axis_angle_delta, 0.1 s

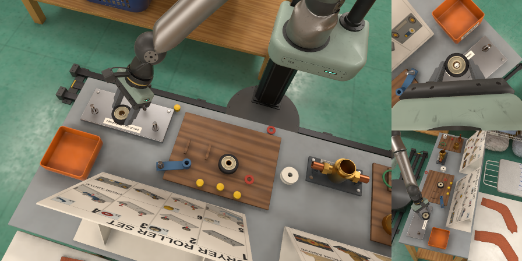R 548 -464 96, 42 -31 -85, -58 -81 0, 57. Camera 887 -168 843, -42 -10 -90, -30 95 3

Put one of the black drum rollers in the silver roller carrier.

position: -1.2 -4.5 0.0; rotation: -0.21 -0.24 -0.95 3.2; gripper: 4.4
